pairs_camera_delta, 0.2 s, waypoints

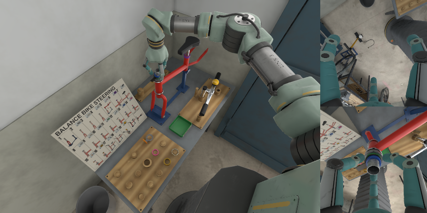R -10 -158 769, 3 57 82, 99 11 -11, 45, tips 0 -31 147, 26 15 146, -26 15 147. L -296 306 170, 3 57 82, 57 -69 45, 142, tips 0 82 147, 71 -41 147, -71 -41 147. Base. Camera 897, -3 -56 -82

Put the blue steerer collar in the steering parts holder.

R: position x=+0 y=+2 z=+3 rotation rx=+0.1 ry=-0.1 rz=+0.0 grip=-1 thumb thumb_x=+0 thumb_y=+1 thumb_z=+0 index index_x=+0 index_y=+0 index_z=+0 middle middle_x=+0 middle_y=+0 middle_z=+0 | L: position x=+0 y=+0 z=+0 rotation rx=+0.0 ry=-0.1 rz=+0.0 | base forward=+0 left=+0 turn_left=+0.0
